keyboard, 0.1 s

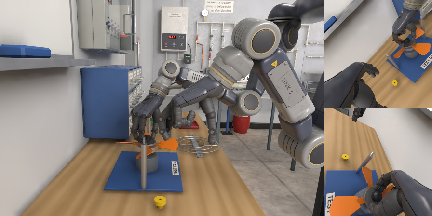R -41 243 689, 0 100 1, -67 1 -74, 33, tips 15 23 125, 24 71 125, 6 72 125, -10 40 66, -22 39 59. L 63 162 474, 0 100 0, 96 0 -27, 84, tips 15 3 124, 24 -97 126, 7 -96 125, -10 -40 66, -21 -39 59. Base. Camera 359, 0 21 98, 100 -2 0

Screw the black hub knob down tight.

R> q12 x8 thumb 0 3 0 index 0 -3 0 middle 0 -2 0
